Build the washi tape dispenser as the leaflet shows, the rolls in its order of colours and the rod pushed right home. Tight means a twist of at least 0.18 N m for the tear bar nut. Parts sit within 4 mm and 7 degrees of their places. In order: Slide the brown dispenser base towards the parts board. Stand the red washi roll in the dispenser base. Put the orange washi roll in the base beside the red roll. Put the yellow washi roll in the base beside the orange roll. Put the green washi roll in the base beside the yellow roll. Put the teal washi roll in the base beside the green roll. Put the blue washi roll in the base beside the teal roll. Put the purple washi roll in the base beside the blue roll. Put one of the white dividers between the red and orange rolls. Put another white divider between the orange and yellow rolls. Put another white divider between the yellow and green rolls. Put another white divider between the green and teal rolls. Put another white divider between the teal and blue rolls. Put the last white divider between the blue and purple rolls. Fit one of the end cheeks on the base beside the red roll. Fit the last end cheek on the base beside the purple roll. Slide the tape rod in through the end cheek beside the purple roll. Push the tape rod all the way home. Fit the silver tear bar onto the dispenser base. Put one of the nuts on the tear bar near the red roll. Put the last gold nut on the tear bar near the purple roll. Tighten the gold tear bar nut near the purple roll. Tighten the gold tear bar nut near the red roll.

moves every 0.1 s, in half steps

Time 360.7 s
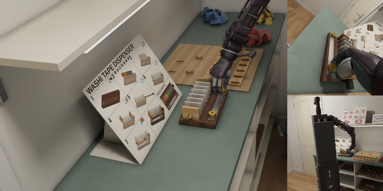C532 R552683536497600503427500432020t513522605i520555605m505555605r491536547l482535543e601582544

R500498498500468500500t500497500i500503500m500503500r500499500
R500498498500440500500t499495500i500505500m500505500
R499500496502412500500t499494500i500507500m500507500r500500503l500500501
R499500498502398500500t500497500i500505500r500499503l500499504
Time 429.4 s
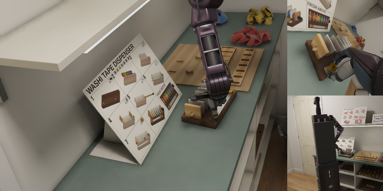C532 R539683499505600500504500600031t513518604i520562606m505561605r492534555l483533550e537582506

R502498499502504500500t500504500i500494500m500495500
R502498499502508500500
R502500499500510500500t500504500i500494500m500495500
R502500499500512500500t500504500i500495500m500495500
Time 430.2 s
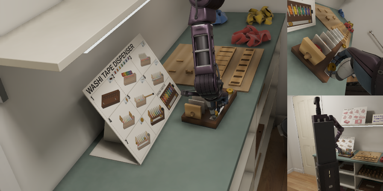C532 R539683499504600498550500587020t512522604i520555605m505555605r492534555l482533549e538582507

R500498500500616500500t502510498r500500497
R502498500500620500500t503511497i499493498m500496498l500500498
R502500500500620502500t503513496m500495498r500500498l501500498
R504498501500620502500i499492498r500500498
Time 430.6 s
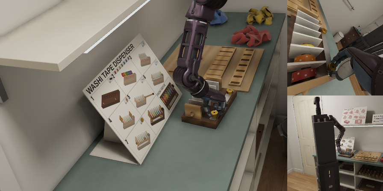C532 R539683499501600496596500527019t512523604i520555605m505554604r492534552l482533547e542583513

R504498501498620501500r500500498l500500498
R504498501498620500500t504514497r500500498l500500498
R504498501500620500500t504514496r500500498
R504498501500620500500
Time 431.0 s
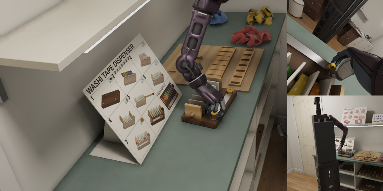C532 R539683499497600497574500433019t511523604i521554605m505553604r492534550l482533545e549582524

R506498501500614502500t505514496r500501498l500501499
R506498501500606502500
R506498500500598500500
R506498500500586500500
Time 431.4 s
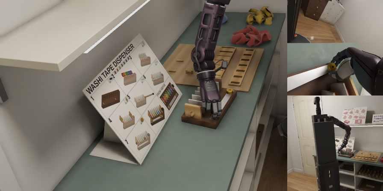C532 R538683499495600500505501400019t512523604i521555606m505554604r492535548l482534544e559579534

R506498500500552500500r499501499l500501499
hold
hold
R507498498500494500500t504510498i498493498m500497499
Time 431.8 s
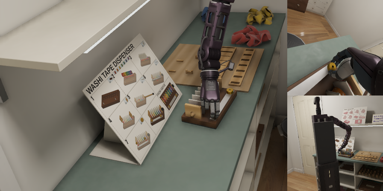C532 R538683499495600501490500400019t512523604i521555606m505554604r491535547l482535543e563579537

R507498498500488500500t501503499i499498499m500499499
R507498498500480500500t500499500i500501500m500501500
R507500498500466500500t500497500i501503500m500503500
R507500498500438500500t500495500i501505500m500505500
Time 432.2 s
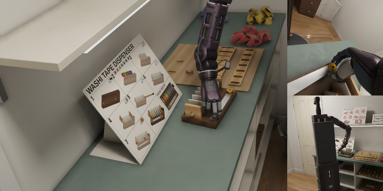C532 R539683499495600500510500401024t512521604i521558606m505557605r491535547l482535543e561579535

R505498497500414500500t500494500i500506500m500506500r500499504l500500502
R501500496500398500500t500497500i499503499r500499503l500498504
R500500498502388499500r500499506l500499503
R500500498502384499500i499500500l501499504
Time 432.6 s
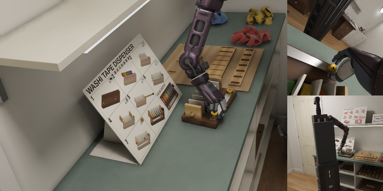C532 R539683499496600496576500436032t512517604i520562605m505562605r491534552l482534546e552581527

R500498498502380499500r500500504l501499503e453508441
R500498498502378499500
R499498498502378500500l500500501
R499500498500380500500l500500501
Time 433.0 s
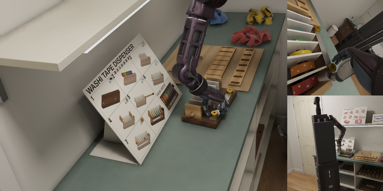C532 R539683499500600495598501520033t512517604i520562605m505562605r491534555l482533549e543582516

R499500498500378498500
R501500496502380499500
R501500496502378500500
R501498496500380500500
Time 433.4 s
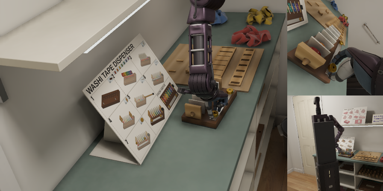C532 R539683499504600498545500589033t512517604i520562605m505562605r491534555l482533550e539582508

R501498496500390500500e486494482
R503500497500430500500
hold
hold
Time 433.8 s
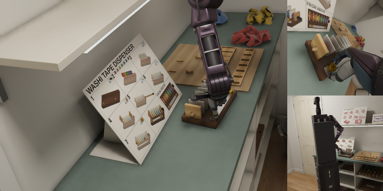C532 R539683499505600500505500600033t512517604i520562605m505562605r491534555l482533550e537582506

hold
hold
R502498499500500500500
hold
R500500498
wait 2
R500498498500504500500t500504501i500495500m500495501
